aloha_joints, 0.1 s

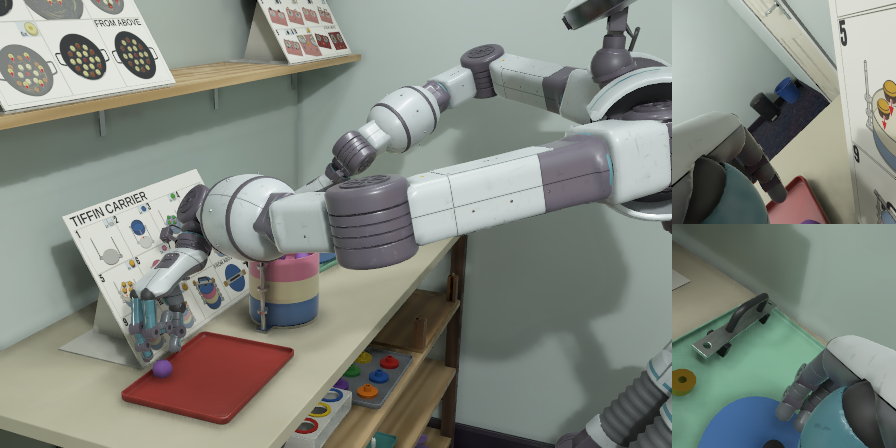R joints 125 54 -121 106 49 -54 82, 773 -284 58, 0 1 -100, 99 -17 0, 51, tips 21 22 153, 30 93 155, 6 93 155. L joints 105 37 -93 76 44 -107 110, 842 377 61, -12 23 -97, -26 -95 -19, 26, tips 21 -26 153, 22 -91 155, 8 -54 93. Torso joints 459. Base. Camera 280 1416 635, 23 -93 -29, -97 -24 1
[1.826, 0.647, -1.620, 1.329, 0.760, -1.875, 1.914, 0.22, 0.021, -0.026, 0.153, 0.022, -0.091, 0.155, 0.008, -0.054, 0.093, 2.186, 0.936, -2.110, 1.852, 0.861, -0.937, 1.424, 0.42, 0.021, 0.022, 0.153, 0.030, 0.093, 0.155, 0.006, 0.093, 0.155, 0.459, 0.000, 0.000, 0.000]

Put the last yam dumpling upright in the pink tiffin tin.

[1.815, 0.647, -1.620, 1.325, 0.754, -1.866, 1.917, 0.22, 0.021, -0.025, 0.153, 0.022, -0.090, 0.154, 0.008, -0.055, 0.092, 2.186, 0.936, -2.110, 1.852, 0.861, -0.937, 1.424, 0.42, 0.021, 0.023, 0.153, 0.030, 0.093, 0.155, 0.006, 0.093, 0.155, 0.459, 0.000, 0.000, 0.000]
